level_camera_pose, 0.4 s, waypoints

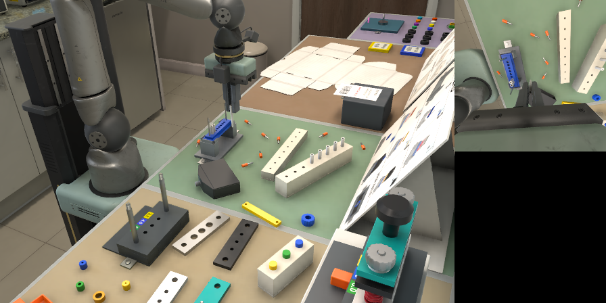R -15 486 961, 1 100 0, 84 -1 -55, 7. Camera 623, -3 54 84, 100 6 0
R496622490501600500584499445007

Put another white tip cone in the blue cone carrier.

R486627499500600500588500452004
